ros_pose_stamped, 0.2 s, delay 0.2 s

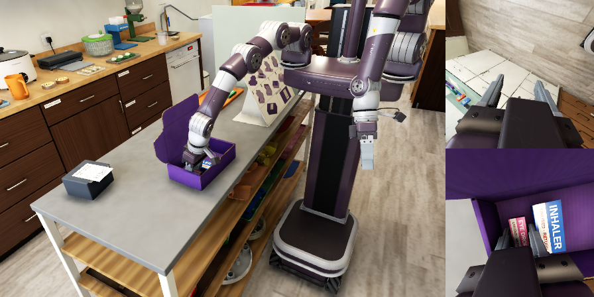R 583 -362 22, -1 -27 -96, -100 2 1, 37. L 445 181 155, 41 26 -87, -89 -11 -45, 66. Base. Camera 1253 210 673, -71 -46 -53, -52 85 -5
right_pose: {position: {x: 0.5831, y: -0.3617, z: 0.0224}, orientation: {x: 0.694, y: -0.706, z: 0.095, w: 0.101}}
right_gripper: {position: 0.0373}
left_pose: {position: {x: 0.4454, y: 0.1809, z: 0.1554}, orientation: {x: -0.741, y: 0.624, z: -0.075, w: 0.239}}
left_gripper: {position: 0.0662}
base: {forward: 0.0000, left: 0.0000, turn_left: 0.000}

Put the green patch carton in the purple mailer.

right_pose: {position: {x: 0.5708, y: -0.3595, z: 0.1057}, orientation: {x: 0.691, y: -0.710, z: 0.098, w: 0.091}}
right_gripper: {position: 0.0863}
left_pose: {position: {x: 0.4454, y: 0.1808, z: 0.1554}, orientation: {x: -0.741, y: 0.623, z: -0.075, w: 0.239}}
